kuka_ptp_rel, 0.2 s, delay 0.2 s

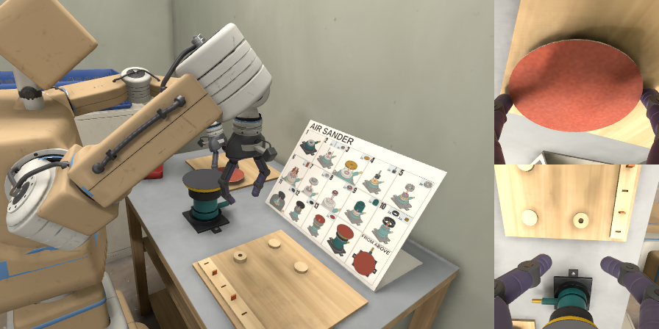R joints 140 25 -112 99 -84 40 -22, 387 -227 180, 0 0 -100, -100 0 0, 48, tips 0 -33 146, 0 32 147. L joints 106 12 -111 53 -61 26 -12, 572 147 30, 17 -30 -94, 87 49 0, 126, tips 0 71 146, 0 -72 146. Torso joints 368. Base. Camera 39 -721 524, 53 74 -41, 83 -56 5

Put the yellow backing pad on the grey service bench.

R: GRIP(48.4)
L: PTP_REL {A1 1.13, A2 -0.18, A3 0.05, A4 -0.20, A5 -0.90, A6 0.83, A7 -0.05}
